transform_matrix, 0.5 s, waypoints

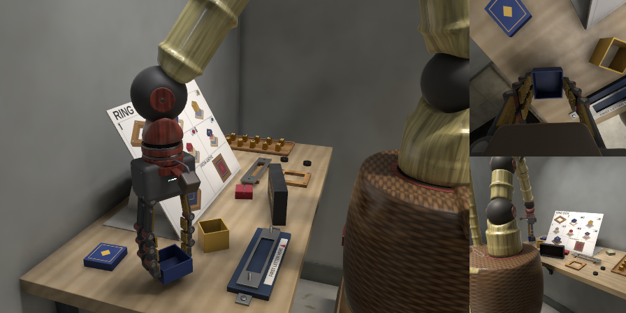R 471 348 56, 0 0 -100, -49 -87 0, 56. Camera 170 827 444, 33 -88 -35, -93 -36 1
matrix: 0.870 -0.493 -0.002 0.471 -0.493 -0.870 -0.004 0.348 0.000 0.004 -1.000 0.056; gripper: 0.056

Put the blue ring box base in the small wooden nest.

matrix: 0.937 -0.347 0.024 0.447 -0.348 -0.937 0.030 0.178 0.012 -0.036 -0.999 0.123; gripper: 0.052
